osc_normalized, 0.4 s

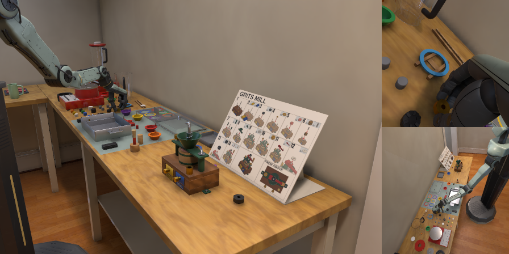R 814 -40 804, 0 0 -100, 89 -46 0, 20, tips 19 36 149, 31 76 150, 8 74 149, -13 50 71. Base. Camera -873 -936 1327, 91 24 -33, 25 -97 0

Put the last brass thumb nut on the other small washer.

[-0.243, -0.185, 0.209, -0.002, -0.004, -0.032, 0.91, -0.002, 0.013, -0.004, 0.000, -0.009, -0.006, 0.000, 0.000, 0.000, 0.000, 0.006, -0.015, 0.000, 0.000, 0.000]
